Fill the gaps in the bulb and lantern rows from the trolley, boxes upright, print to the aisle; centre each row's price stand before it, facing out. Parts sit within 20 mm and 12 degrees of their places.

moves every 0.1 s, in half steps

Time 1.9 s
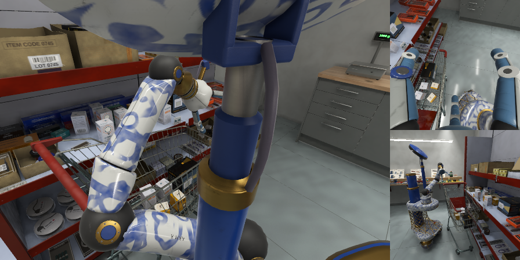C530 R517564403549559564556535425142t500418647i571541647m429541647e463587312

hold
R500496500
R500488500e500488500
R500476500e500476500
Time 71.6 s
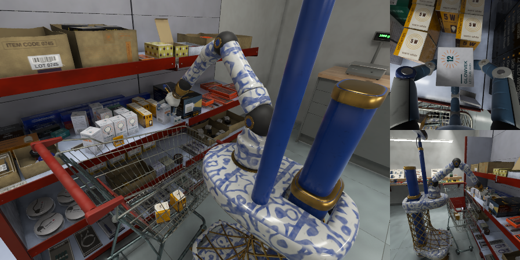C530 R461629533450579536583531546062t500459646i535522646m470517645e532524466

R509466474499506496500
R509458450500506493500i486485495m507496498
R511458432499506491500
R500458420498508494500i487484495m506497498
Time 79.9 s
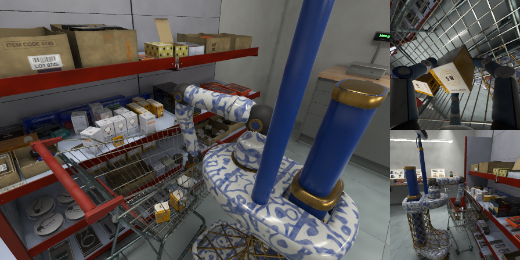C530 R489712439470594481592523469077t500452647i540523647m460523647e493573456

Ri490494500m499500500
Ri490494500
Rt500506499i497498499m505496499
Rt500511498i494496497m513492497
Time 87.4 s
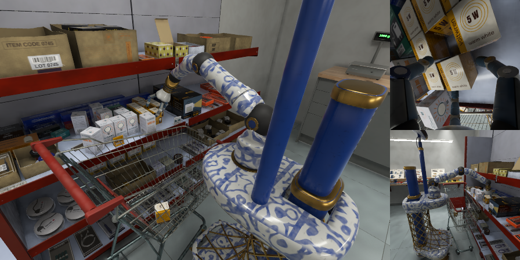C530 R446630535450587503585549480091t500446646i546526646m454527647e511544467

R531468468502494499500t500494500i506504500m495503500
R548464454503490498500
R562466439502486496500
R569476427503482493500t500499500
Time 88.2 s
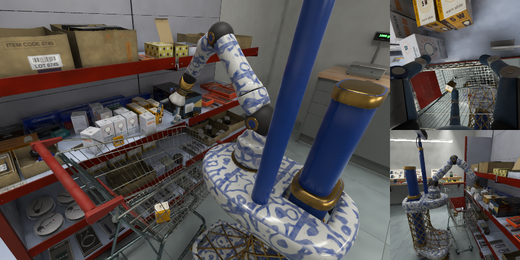C530 R471626505455589498589545504103t500441646i551530646m449530647e524516453

R536548409504474492500
R527554410503476490500
R519558409503476490500
R510560410503474490500
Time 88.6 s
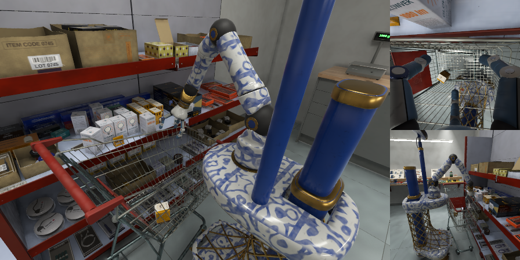C530 R476638485461592493589539523103t500441646i551530646m449530647e526513451

R505562409503474490500
R499560408504476492500
R493558410504476492500
R491560411503476490500
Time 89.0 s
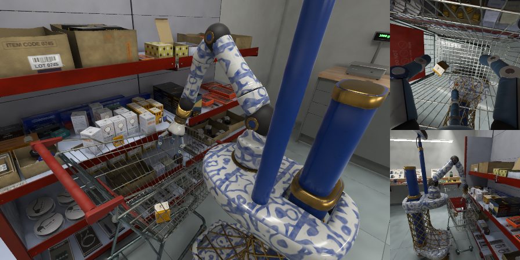C530 R475652465469595489585532540103t500441646i551530646m449530647e521517453

R489560410503476490500
R487558409504476492500
R483558409504478492500
R483560409504478492500
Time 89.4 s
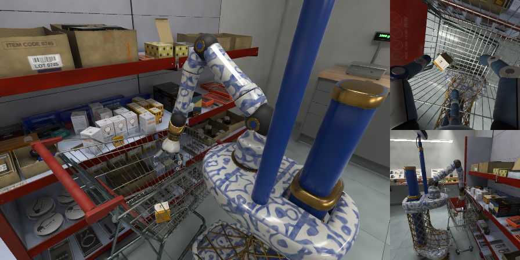C530 R472665445478597488579525556103t500441646i551530646m449530647e512526454

R484562411504476492500
R485562415504476492500
R488568423504478492500
R490570434504480492500
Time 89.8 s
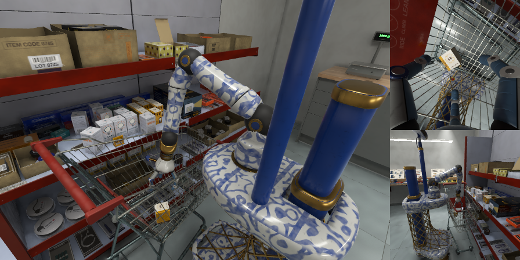C530 R469680427486598487569519570103t500441646i551530646m449530647e498539449

R493560456503484493500
R498544477502488496500
R501522492
R500506500
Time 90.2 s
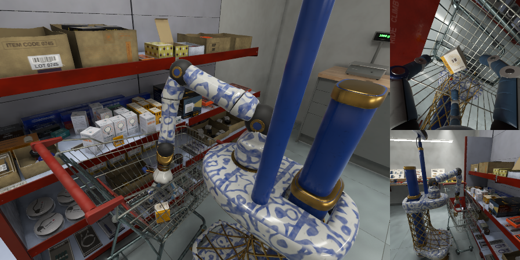C530 R469688423490599488564516575103t500441646i551530646m449530647e491548443

hold
hold
R499526496t500501500i499499500
R501554492
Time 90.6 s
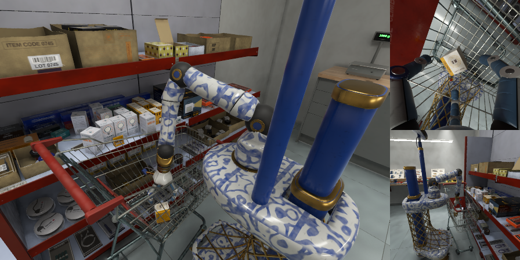C530 R469692422490599488564516575102t500441646i551530646m449530647e490550445

R503564493
R503562493
R501558494
R501550494t500502500i497498500m502498500
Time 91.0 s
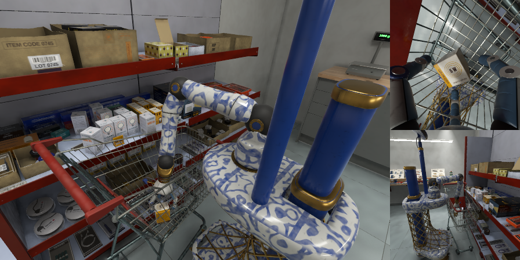C530 R469706420490599488565516575101t500441646i551529646m449530647e489565449

R501540494t500508500i492495500m507496500
R500530497t500511500i489494500m510494500
R502518499t500510500i489494500m511494500
Rt500506500i489494500m510494500
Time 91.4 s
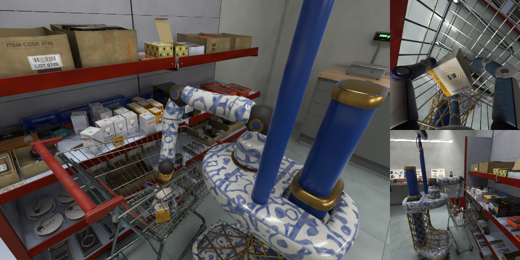C530 R469711420490599488564516575079t500452647i540523646m459524647e489573450

Rt500506500i490494500m510494500
Rt500499500i490494500m499500500
Ri490494501
Rt500501500i496498501m501498500
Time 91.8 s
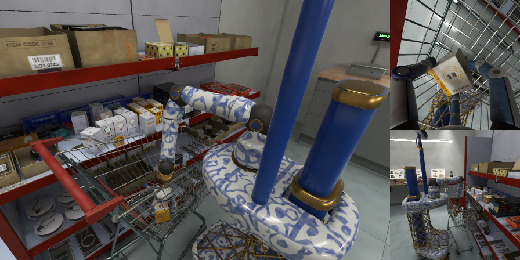C530 R469711420490599488564516575070t500451647i528516647m459524647e489573451

Rt500507500i497498499m509494499
Rt500512498i493496496m515491497
Rt500515498i489494495m518489496
Rm516488496
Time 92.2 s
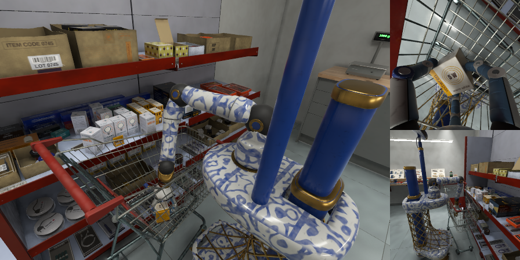C530 R469711420490599488564516575064t500455646i527515645m463524647e489573451

Rt500512498
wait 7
Ri490495497m515487496
hold
hold
R501474509498502501500
R505446518498506501500
R511426534500510503500
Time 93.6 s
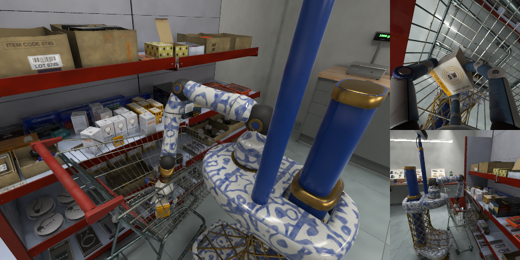C530 R470704423488599487567517573064t500455647i527515645m463523647e491567453

R516416547501514504500
R520414559501518504500
R523416564501520504500
R523418567501520504500i491496497m514486496
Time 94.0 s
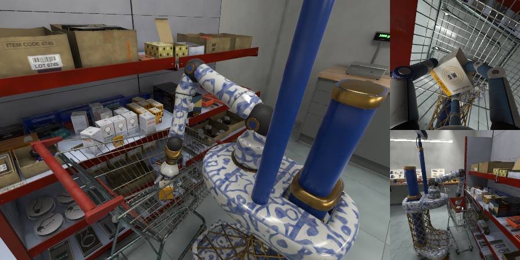C530 R474685436483598491575519563064t500455647i526515645m463523647e503550462

R521416568501520504500
R518418568501520504500
R518418568501522504500
R518418571501522504500
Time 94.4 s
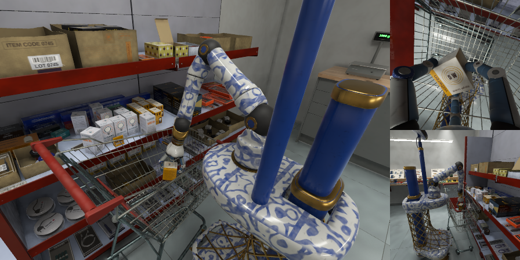C530 R478667451478597494583522551064t500454646i526516645m462523647e517531463

R516420572501522504500
R513420571502522506500
R513422571502522506500
R510424574501522504500
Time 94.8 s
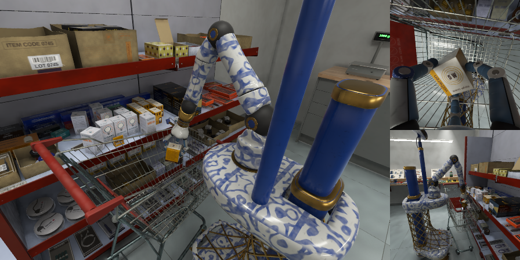C530 R482649467472596500590526536064t500454646i526516645m462523647e524515452

R507424576501522504500
R506426579501522504500
R506428581502524506500
R502432584503524505500
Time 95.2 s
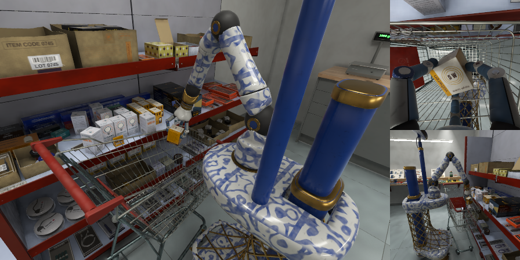C530 R483633484468595505593530520064t500454646i526516645m462523647e526507442

R501434585502522503500
R498438587501522504500
R494442589502522506500
R491448592503522505500i492495498
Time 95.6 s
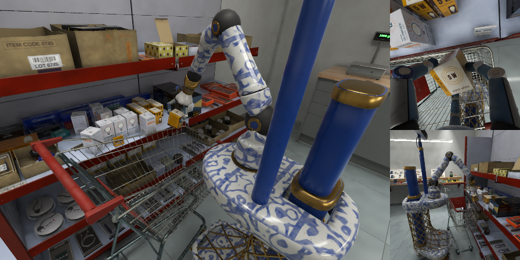C530 R482620504467594511594533505064t500454646i526516645m462523647e527506440

R488454594503522505500
R481462599502522506500
R478470598502522506500
R470482597503522505500
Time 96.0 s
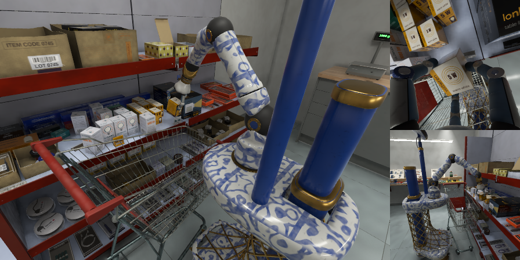C530 R478612525466592518593536489064t500454646i526515646m462523647e522512446

R464494588503520505500
R464506564502516506500
R471512539503512505500
R484508519
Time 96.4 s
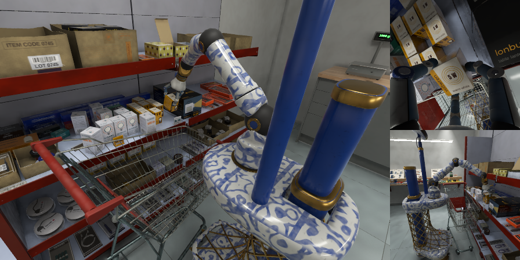C530 R472613538466591522590538480064t500454646i526515646m462523647e517521454

hold
R500500500
hold
R497502500
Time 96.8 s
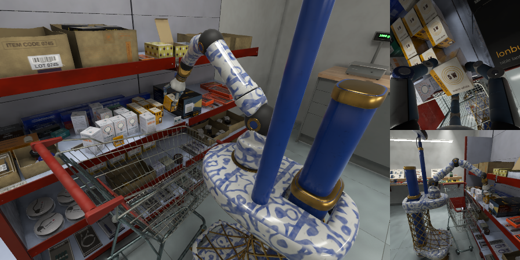C530 R471613538466591523590539480064t500454646i526515646m462523647e516522454

R484514501
R471528503497502500500
R472538505
R479540508
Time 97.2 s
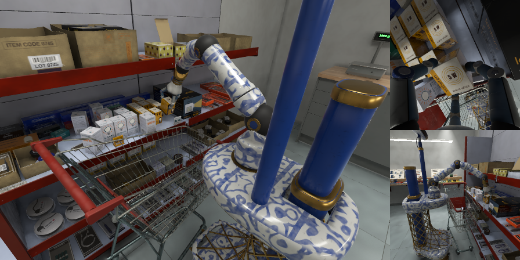C530 R466620539466592522590538478064t500454646i526515646m462523647e513527456

R483540507
R483540507
R486538508
R487536506
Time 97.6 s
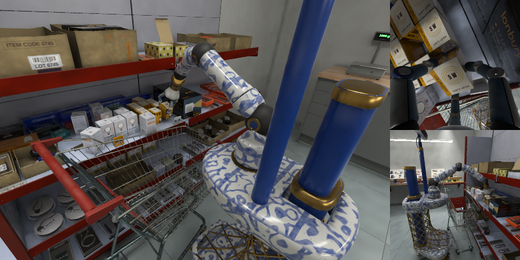C530 R463629541466592522590538478064t500454646i526515646m462523647e510534459

R489528505
R492520503t500509498i495497498m511490497
R496512501t500503499i498499499m504497499
Rt500499500i501500500m499500500
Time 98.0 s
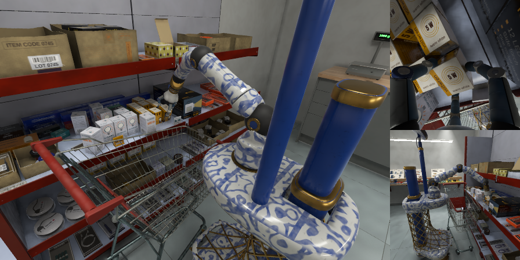C530 R461633542466592522590538478066t500453646i527515646m462523647e509537461

R500500500t500499500i501501500m499501500
Rt500499500i502501500m499500500
Rt500498500i502501500m498501500
Rt500495500i506504500m495502500
Rt500489500i515509501m490505500
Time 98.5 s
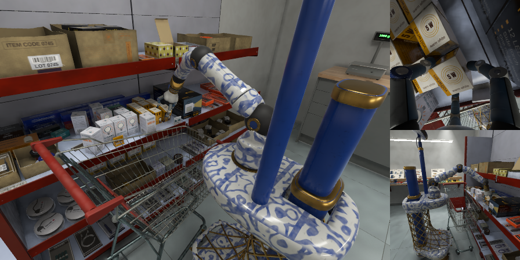C530 R461633542466591522590538478075t500449646i531518646m458525647e509537461

Rt500492500i517510501m493503500
Rm497501500
hold
Rm501499500
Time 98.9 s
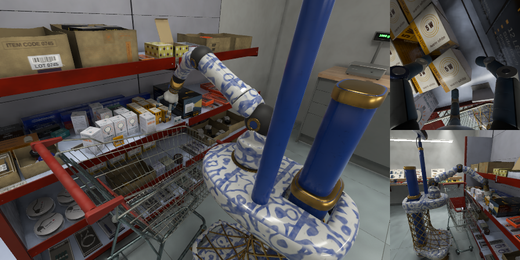C530 R461633542466591522590538478094t500442646i546527647m453527647e509537461

Rt500502500
Rt500503500
Rt500504500
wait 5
R496488505
R492480510499500498500
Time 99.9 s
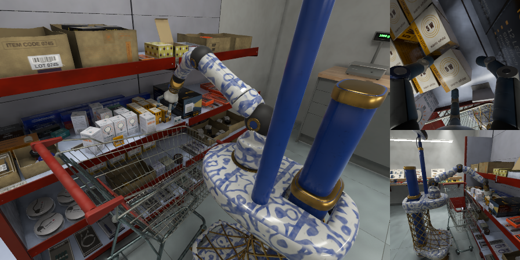C530 R461632542466591522590539478092t500446646i546527647m453527647e509537461

R488484514
R483494514
R486498512
R493494507t500502500i498499500m502499500
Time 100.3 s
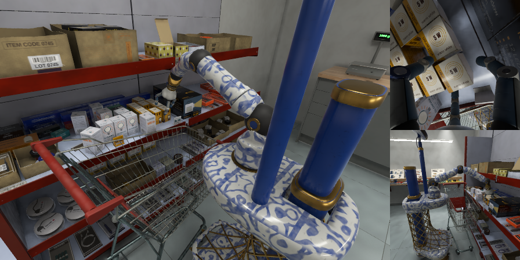C530 R458630545467592521590538478092t500446646i546527647m453527647e508541462

R505486494t500508500i493496500m507496500
R515474480t500511500i490494500m510494500
R516456457498496501500t500512500i490494500m510494500
R511444439497492502500t500512500i490494500m510494500
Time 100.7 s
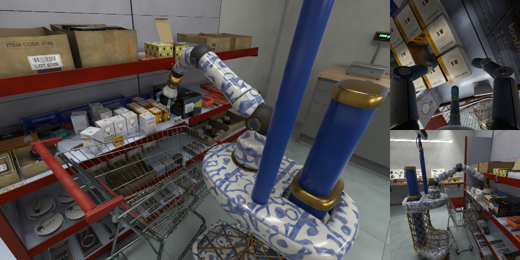C530 R460624540466592521590538479072t500456646i538522647m461522647e510533458

R492442425494488502500t500512500i489494500m510494500
R470448419491484501500t500512500i489494500m511494500
R456462416488482501500t500511500i489494500m511494500
R448472415487480502500t500502500i496498499m504498499
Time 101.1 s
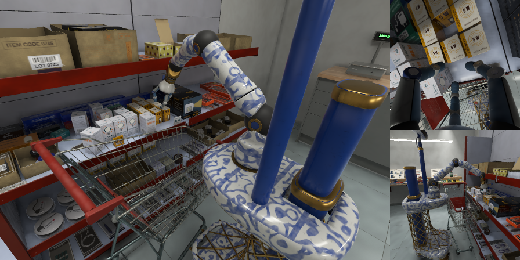C530 R455613523462592513591539487044t500471646i526515647m473516647e512522449

R442480416487478502500t500506498i491495497m509495497
R439486416488480504500t500502500i498498500m503498500
R438494414490480502500t500505499i495496499m505497499
R440498415490480502500t500499501i501500501m499500501
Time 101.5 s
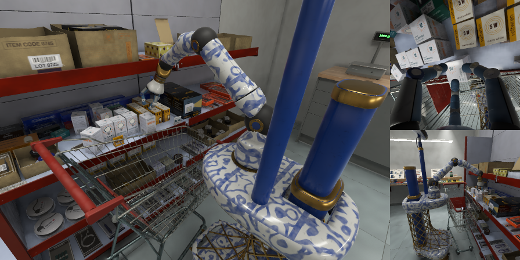C530 R441610504460591499591540498033t500475646i521512646m479512646e509520444

R442504416490482502500t500502500i497498499m503498499
R440508415490484502500t500499501i502501501m499501501
R440514415491486501500
R443522415491486501500
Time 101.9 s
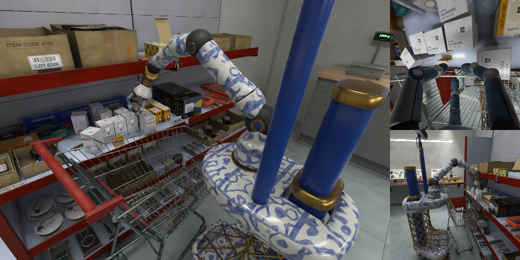C530 R428612486459591488591542506032t500475646i520511646m479512646e505522440

R448530422493486500500
R453538430493488500500
R467540452496492501500
R481534472497496502500
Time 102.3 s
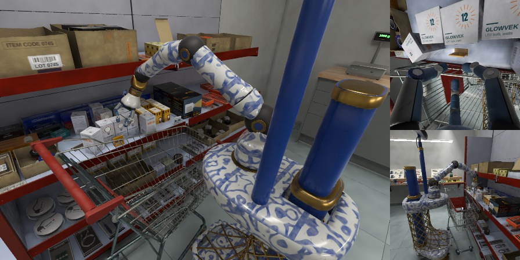C530 R418620471461590480590542512034t500475647i521512647m479513647e499527437

R492518489
R499506498
hold
hold
hold
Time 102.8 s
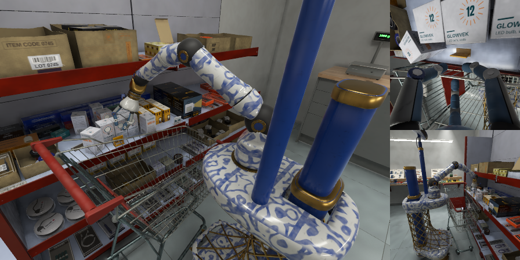C530 R417622469460589479590543512034t500475647i521512647m479513647e498529437

R491516504
R481532508
R477540509
R479538508
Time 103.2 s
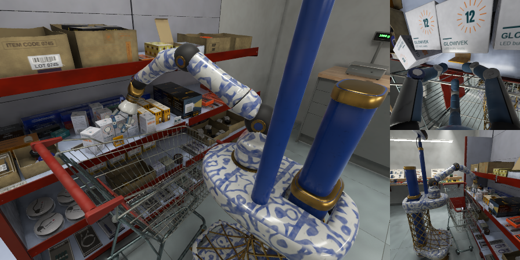C530 R413628471461589479590542512034t500475647i521512647m479513647e495534439

R482534503
R487532499
R492528496
R494524495t500503500i497499500m502498500
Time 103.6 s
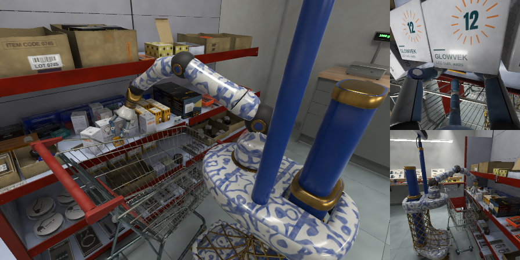C530 R411635471461589479590542512034t500475647i521512647m479513647e492541441

R494522495t500505500i495498500m504497500
R495524493t500505500
Rt500505500i495497500m504498500
R500504497t500505500i495497500m504498500
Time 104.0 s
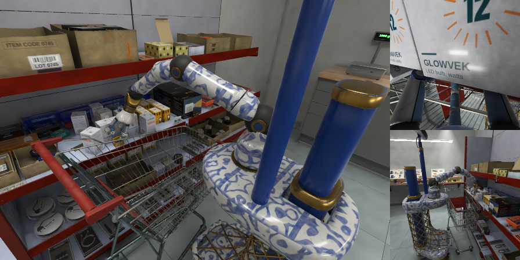C530 R409640470460589479590543512024t500480647i517510647m482510647e491543441

Rt500505500i495497500m504498500
R502498499t500505500i495497500m504497500
R502498499t500505500i495497500m504497500
R503500498t500505500i495497500m504497500
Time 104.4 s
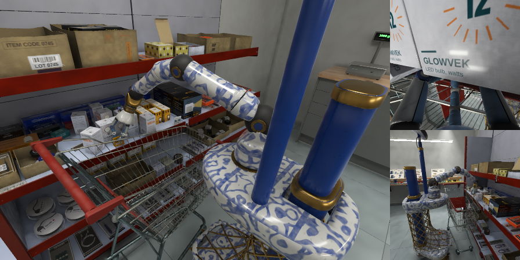C530 R410640469460589479590543512012t500487647i511507647m487507647e491543441

R503500498t500505500i495497500m505498500
Rt500505500i495497500m505498500
R500500497t500506499i498499499m501500499
R500500497t500503499i497499498m503498498
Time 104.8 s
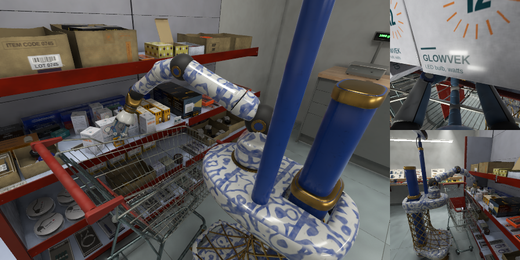C530 R410640469460589479590543512004t500491647i508504648m489506648e491542440

R502500499t500504497i493496496m507496496
Rt500507496i489494494m512493494
Rt500509495i487493492m514492492
hold
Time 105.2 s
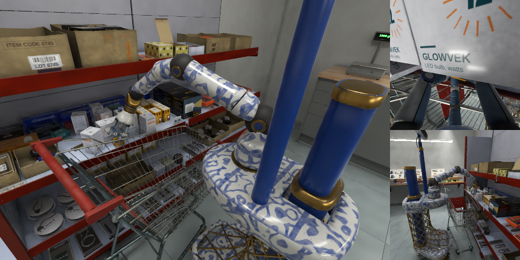C530 R410640469460589479590543512002t500492646i506503647m490506647e491542440

hold
R508474501e505482489
R522448504499498498500i489494493
R548434513500498497500
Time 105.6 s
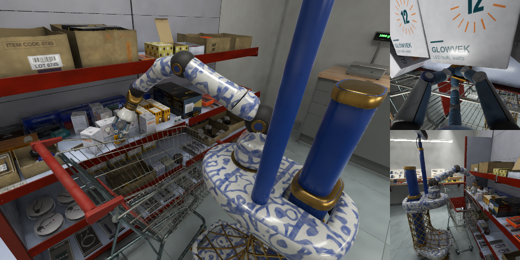C530 R412634469461589479590543513001t500492646i506503646m490506647e493538439

R571436521501498494500
R589446526
R598458529498498494500
R601466532498498494500
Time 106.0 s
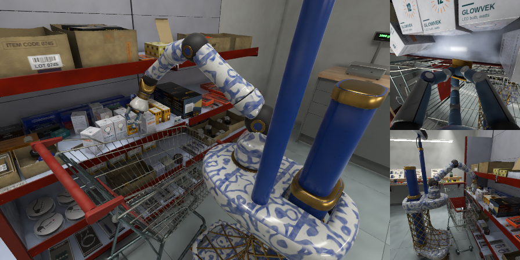C530 R431623474463590479591540514001t500492646i506503646m490506647e503523439

R598472536499496496500
R598478546499496496500
R596480557
R584482568499498498500
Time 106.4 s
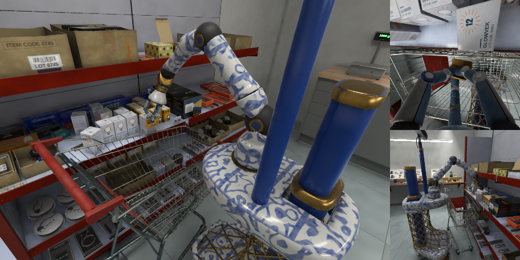C530 R452617484465591478591539515001t500492646i506503646m490506647e514516442

R571486580498496501500m512492493
R552492595498496501500
R533498604498498501500
R508510602500498503500
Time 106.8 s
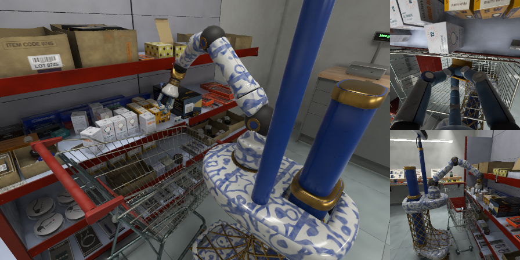C530 R464615503464590476590540517001t500492646i506503646m490506647e518521453

R489522593501498504500
R481528567
R480526541500500503500
R487516516
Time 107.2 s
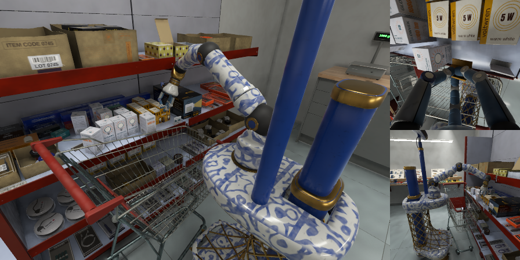C530 R461620518463590475589541518001t500492646i506503646m490506647e516535465

R496506505
hold
hold
R497520500500498497500
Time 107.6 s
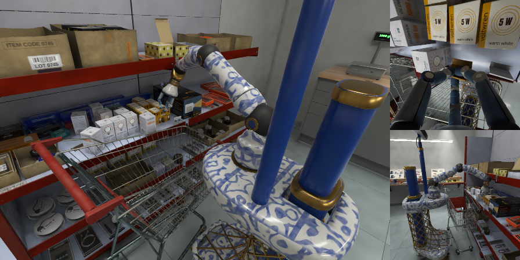C530 R460621519463589475589542518001t500492646i506503646m490506647e516536465

R496542501499496496500
R496554501499496496500
R497554500499496496500
R497550500499498496500
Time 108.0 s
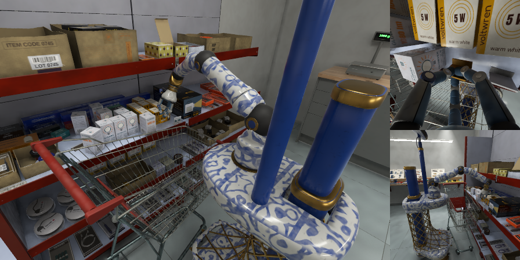C530 R460631519467591474590539520001t500492646i506503646m490506647e513544468

R498544501
R500532500
R500520500
R498510501
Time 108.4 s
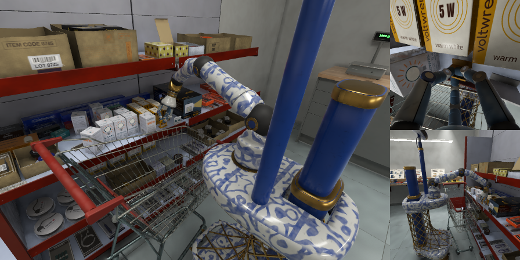C530 R459639519468591473590538520001t500492646i506503646m490506647e512548469

hold
hold
hold
R502502499500498500500t500504498i494497497m506496497
